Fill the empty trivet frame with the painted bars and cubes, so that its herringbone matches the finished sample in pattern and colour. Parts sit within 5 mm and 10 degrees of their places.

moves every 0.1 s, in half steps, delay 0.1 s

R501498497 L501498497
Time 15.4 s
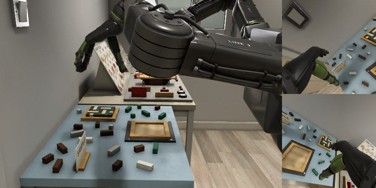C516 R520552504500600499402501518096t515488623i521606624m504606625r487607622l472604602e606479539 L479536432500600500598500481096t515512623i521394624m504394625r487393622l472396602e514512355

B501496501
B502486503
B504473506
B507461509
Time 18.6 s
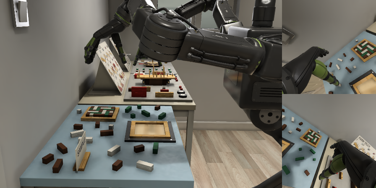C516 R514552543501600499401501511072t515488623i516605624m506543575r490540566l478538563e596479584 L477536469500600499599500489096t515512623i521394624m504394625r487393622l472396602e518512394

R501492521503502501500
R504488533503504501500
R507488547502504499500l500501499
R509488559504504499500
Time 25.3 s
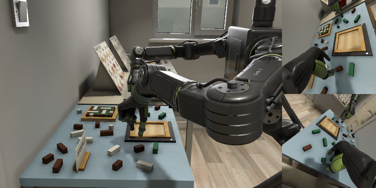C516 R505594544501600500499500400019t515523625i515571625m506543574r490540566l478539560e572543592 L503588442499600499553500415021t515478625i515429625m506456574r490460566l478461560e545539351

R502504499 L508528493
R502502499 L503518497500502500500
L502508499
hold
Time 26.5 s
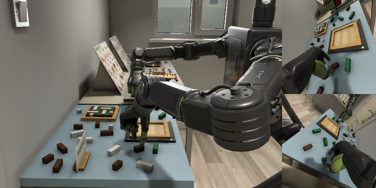C516 R505596544501600500499500400019t515523625i515571625m506543574r490540566l478539560e572543592 L504595440499600499548500412021t515478625i515429625m506456574r490460566l478461560e547542350

L504510500502502499500
L506524500
L506526498
L504518499
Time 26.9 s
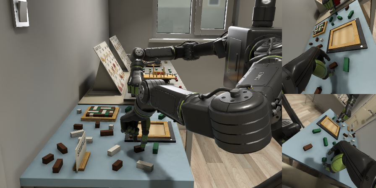C516 R505596544501600500499500400019t515523625i515571625m506543574r490540566l478539560e572543592 L505597440500600500548500412021t515478625i515429625m506456574r490460566l478461560e548543350

L502508499
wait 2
L502498499
L502504499
L502508499
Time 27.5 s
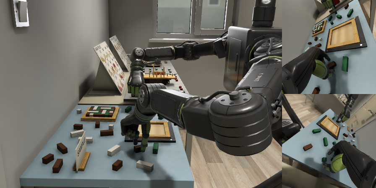C516 R505596544501600500499500400019t515523625i515571625m506543574r490540566l478539560e572543592 L505600440500600500548500412021t515478625i515429625m506456574r490460566l478461560e548544350

L502510499
L502510499
L502510499
L502510499
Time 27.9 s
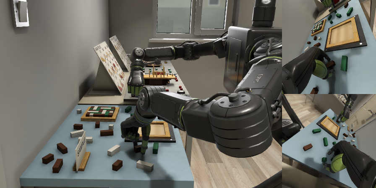C516 R505596544501600500499500400019t515523625i515571625m506543574r490540566l478539560e572543592 L505602440500600500548500412021t515478625i515429625m506456574r490460566l478461560e548544350

L502498499
Lt500499500
hold
hold
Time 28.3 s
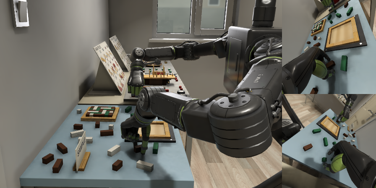C516 R505596544501600500499500400019t515523625i515571625m506543574r490540566l478539560e572544592 L505603440500600500548500412021t515478624i515429625m506456574r490460566l478461560e548545350

hold
hold
L501492502t500495500i500505500
L501486502
L501488502t500495500i500505500
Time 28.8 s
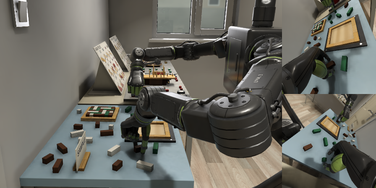C516 R505596544501600500499500400019t515523625i515571625m506543574r490540566l478539560e572543592 L505602440500600500548500412017t515476624i515431625m506456574r490460566l478461560e548545350

L500494500t500496500i500505500
Lt500496500i500505500
Lt499496500i500505500
Lt499496500i500505500
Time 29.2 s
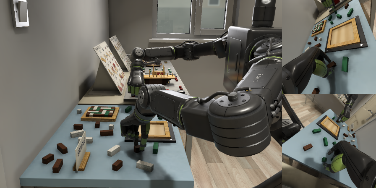C516 R505596544501600500499500400019t515523625i515571625m506543574r490540566l478539560e572543592 L505601441500600500548500412009t515470624i515437626m506456574r490460566l478461560e547544350

Lt500496500i501505500
Lt500495500i501506500
Lt501497499i501504499
L503494501t501493497i501507497m500500498r500500498l501500498
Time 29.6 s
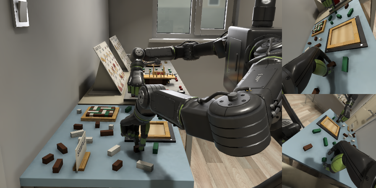C516 R505596544501600500499500400019t515523625i515571625m506543574r490540566l478539560e572543592 L505601441500600500548500412004t515468625i516440626m506456574r490460566l478461560e547544350

L506478504500498500500t501489496i501511495m500500497r500500497
L510458516500492500500t501488496m500500497l501500497
L523456545498472501500m500500497r500500497l501500497
L537462576497454499500i502510497m500500497r500500497
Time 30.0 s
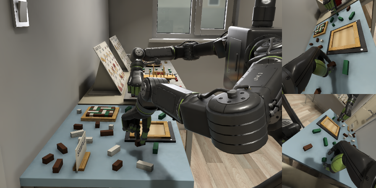C516 R505596544501600500499500400019t515523625i515571625m506543574r490540566l478539560e572543592 L506595443500600500552500415003t515467624i516441625m507456571r490460564l479461557e547543351

L545474594500438500500m500500497r500500497l501500498
L547486600500428500500m500500497r500500497l500500498
L547494600500424500500
L547498598500426500500m500500497r500499497l500500498e426536687
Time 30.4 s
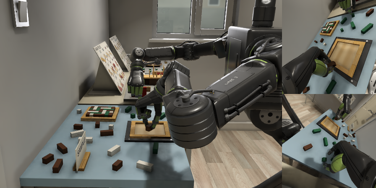C516 R505596544501600500499500400019t515523625i515571625m506543574r490540566l478539560e572543592 L514591460500600500581499442003t515467624i516441625m507456568r490460561l479461555e531551369

L544498590498434501500e441500682
L540498579498446501500i501511496m500500497r500499498l500499498e463482661
L534500562499460503500e482480624
L526506546501472502500m500499498r499499499e493480590
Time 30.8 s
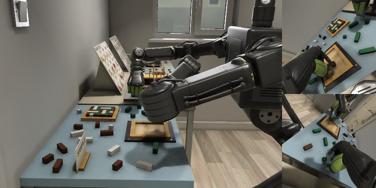C516 R505596544501600499499499400019t515523625i515571625m506543574r490540566l478539560e572543592 L523591480500600500599500487003t515467624i516441625m507456565r490459558l479461552e519553406

L516512526500484500500e495482551
L508514510m500499499r500499499l500499499e497488520
L503510501
hold
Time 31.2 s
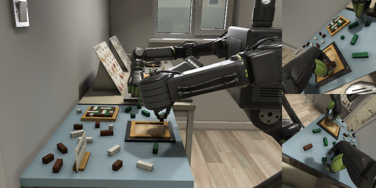C516 R505596544501600500499500400019t515523625i515571625m506543574r490540566l478539560e572543592 L527593487500600499600500500004t515467624i516441625m507455563r490458557l478459551e518550419

Lr499499499l500499500
hold
L501498497
L501508497
L499518498e497492499
L499520498e496486500
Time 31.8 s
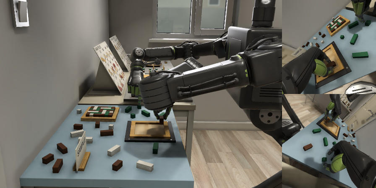C516 R505596544501600499499499400019t515523625i515571625m506543574r490540566l478539560e572543592 L527594487500600500600500500004t515467624i516441625m507455563r489457556l478458551e518550419

L502514499e496490501
L507510502e498492507
L508504505e499488513
L506500504e497488510
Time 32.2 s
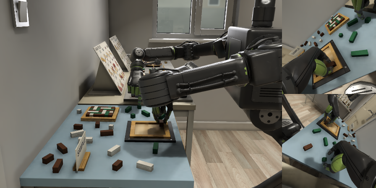C516 R505596544501600499499499400019t515523625i515571625m506543574r490540566l478539560e572543592 L527598488500600500600500500004t515467624i516441625m507455563r489457556l478458551e517548420

hold
hold
hold
Lt501494498i501506498
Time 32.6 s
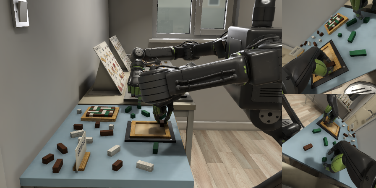C516 R505596544501600499499499400019t515523625i515571625m506543574r490540566l478539560e572543592 L527599488500600500600500500004t515467624i516441625m507455563r489457556l478458551e517546421

Lt500499500i500501500e496486501
L501496497t500502500i500498500
Lt500504500i500496500
Lt500504500i500496500
